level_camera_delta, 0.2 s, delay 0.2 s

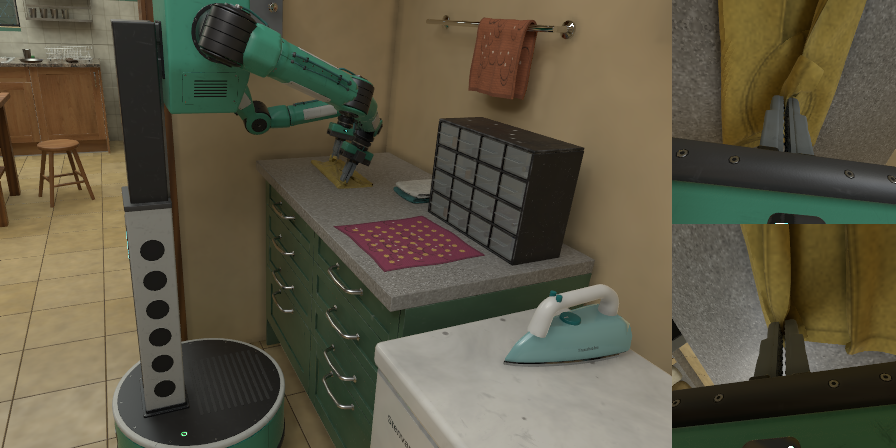R 58 543 1767, -37 92 -14, 87 40 30, 4. L 23 521 1998, -24 96 -10, -91 -26 -32, 3. Base. Camera 1485, 2 38 93, 100 -5 0

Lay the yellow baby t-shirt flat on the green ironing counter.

R504506501497500508501 L511518503495500514497 B500500500
